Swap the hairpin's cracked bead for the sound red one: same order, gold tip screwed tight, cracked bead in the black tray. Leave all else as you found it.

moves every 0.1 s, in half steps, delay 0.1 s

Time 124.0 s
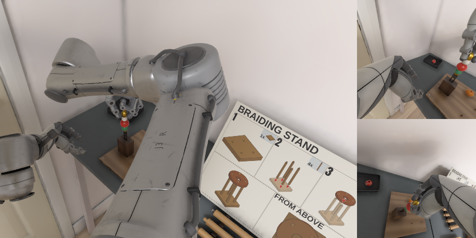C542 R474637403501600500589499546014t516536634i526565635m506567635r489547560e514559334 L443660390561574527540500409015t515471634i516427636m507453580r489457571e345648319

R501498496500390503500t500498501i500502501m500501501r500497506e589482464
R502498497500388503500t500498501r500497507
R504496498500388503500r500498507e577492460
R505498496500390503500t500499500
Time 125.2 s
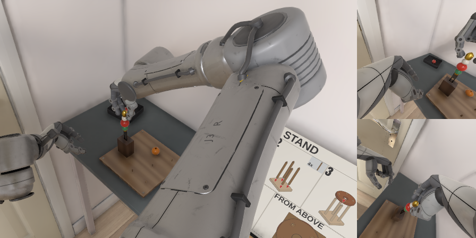C542 R474637403500600500426500567021t515532634i526569635m506570636r489543571e536543323 L443660390561574527540500409015t515471634i516427636m507453580r489457571e345648319

R504498498498424499500e502644507
R504500498498410499500t500503500i500497500m500497500
R501500498500398500500t501505500i500495500m500495500
R497500498499410502500i500495500m500495500
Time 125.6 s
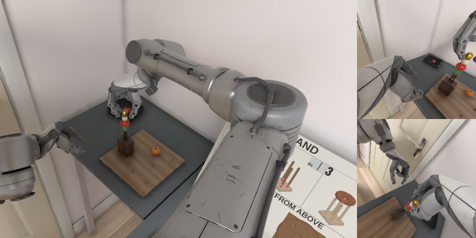C542 R475637403501600500402501520021t516532634i526569635m506569636r489543571e537567324 L443660390561574527541500409015t515471634i516427636m507453580r489457571e345647318

R496500495497448500500t501504500i500495500m500495500
R499498494498482499500t500502499i500498499m500498499
R504496495500494497500t501508498i499496499m500496498r500500498
R502498497500516497500t501511496i499496498m500495497r500500497
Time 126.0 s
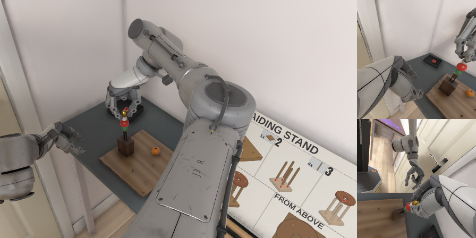C542 R474637403499600500403499478010t516537634i526563635m506564636r489543571e523572330 L443660390561574527540500409015t515471634i516427636m507453580r489457571e345647318

R501498498500562497500t501510497r500500497e569484474
R502498497501592498500t501511497i499495499m500494498r500500497 Le502506507
R503496492502594501500t501512496i499494498m500493497r500500497
R500496493503588502500t501514495i499493498m500492497r500500497e549428474
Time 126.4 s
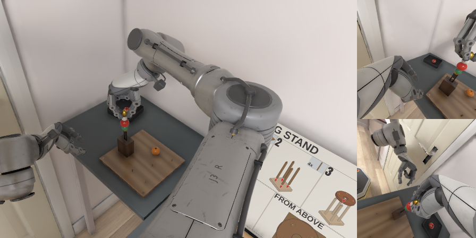C542 R475637403501600499401502515008t517539633i526563635m506563635r489543567e535568326 L443661390561574527541500409015t515471634i516427636m507453580r489457571e345649319

R498500493502572501500t501514495r500501497e514412488 Le502500501
R496496495502552501500t501514495r500501497e480402503
R497498498502544501500t501514496r500501497e458404509
R501496498503542500500t501514496
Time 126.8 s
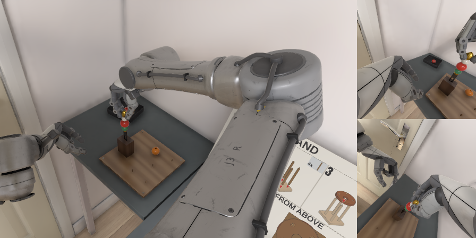C542 R474637403501600499422501563007t517539633i526562635m507563635r489544563e539549322 L443660390561574527541500409015t515471634i516427636m507453580r489457571e345648319

R500498493500540500500t501514495r500501498
R498500489499550502500t500513495m499493497
R500502493500576500500t500512496i498495498r500502499e540574493
R501500496503598500500t500511496
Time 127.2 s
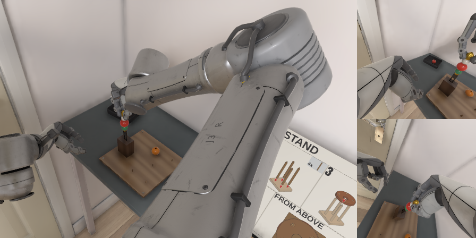C542 R474637403501600499447502585006t517540634i526562635m507563635r489545561e537542322 L443660390561574527540500409015t515471634i516427636m507453580r489457571e345648319

R498498499503608500500t500512496i498494498e477548520
R496498499503612500500t500513496i499492498
R497498498501612498500t500513495i499492497e422514541
R498498496498612499500t500513495
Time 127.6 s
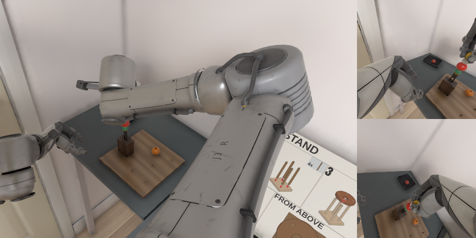C542 R474637403499600500520500598007t517539634i525562635m506563635r489547560e535553325 L443660390561574527541500409015t515471634i516427636m507453580r489457571e345648319

R500498497498612499500t500512496i498494498e399520542
R500498497500610497500t500513496i498494498
R498498496498610496500t500513496
R496500495497594498500t500508497i499496498m500496498e407530521
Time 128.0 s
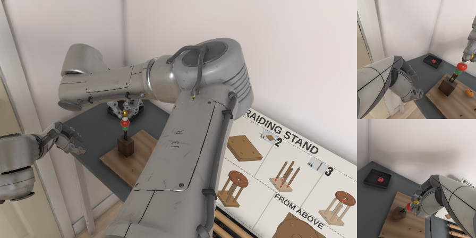C542 R474637403499600501585501552007t517539634i525562635m506562635r489547560e516557333 L443660390561574527541500409015t515471634i516427636m507453580r489457571e345648319

R498500493498556499500t500502500i500499500m500499500
R500498493498522499500t500499500i500501500m500501500
R502498494498508499500
R501498496498486499500i500501500m500501500
